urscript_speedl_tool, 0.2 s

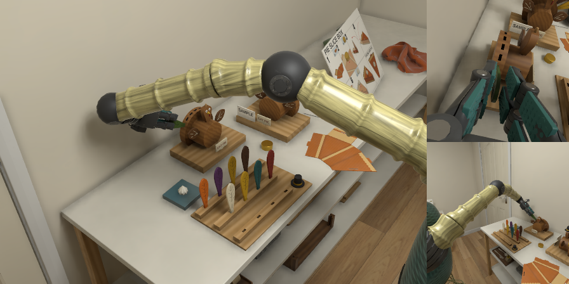R -176 801 1191, 53 59 61, 75 0 -66, 16. Base. Camera 966, -3 60 80, 100 4 0

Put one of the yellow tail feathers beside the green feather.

speedl(in_tool([0.000, 0.001, -0.119, 0.00, 0.02, 0.00]), a=5)
rq_move(219)
set_base([0.000, 0.000, 0.00])
